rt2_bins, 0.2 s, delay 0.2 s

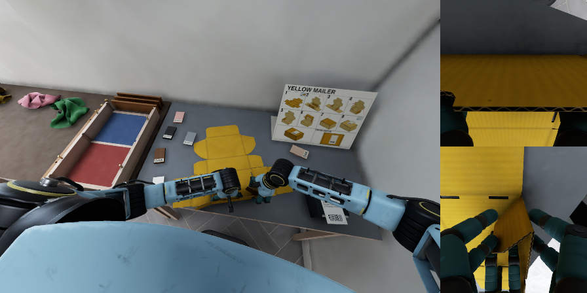R 363 -72 862, -4 17 -99, -91 -41 -3, 34, tips 19 -26 131, 19 25 131, -19 26 131, -19 -29 131. L 332 54 815, 7 3 -100, -40 92 0, 112, tips 18 67 131, 19 -67 131, -19 -66 131, -19 66 131. Base. Camera 118 20 1547, 52 15 -84, 28 -96 0

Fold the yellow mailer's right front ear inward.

0 128 128 128 128 128 128 176 128 128 128 128 128 128 128 128 128 128 129 128 128 128 128 128 128 128 20 128 128 128 128 128 128 128 128 128 128 128 128 128 128 128
